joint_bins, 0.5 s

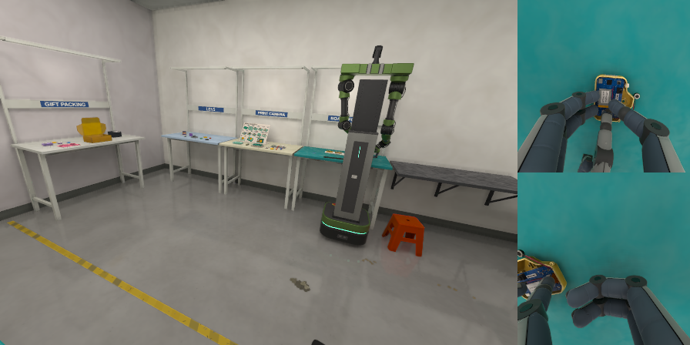R joints 11 -8 77 44 -87 66, 355 -185 812, -3 11 -99, 6 -99 -11, 41, tips 0 -79 143, 12 -22 97, -12 -22 97. L joints -60 2 73 -41 -70 -92, 334 -82 839, -1 1 -100, 96 27 -1, 13, tips 0 15 146, 12 -14 146, -12 -15 147. Torso joints 818. Base. Camera -2362 140 1369, 89 34 -31, 38 -92 5

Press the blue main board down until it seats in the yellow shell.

132 128 130 131 122 125 73 128 128 128 128 128 128 128 128 128 128 128 128 128 128 128 26 128 128 128 128 128 128 128 128 128 128 128 128 128
